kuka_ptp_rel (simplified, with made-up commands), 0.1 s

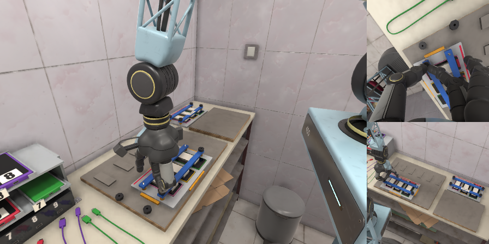R joints -16 31 -6 134 13 16 38, 504 80 79, -1 0 -100, 77 -64 -1, 0, tips 0 -13 176, 30 94 176, 0 9 178, -30 94 176. Torso joints 481. Camera 309 418 447, 33 -84 -43, -93 -37 1

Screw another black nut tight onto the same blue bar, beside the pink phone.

PTP_REL {A1 -2.40, A2 0.27, A3 -2.73, A4 -0.03, A5 4.53, A6 0.67, A7 7.70}
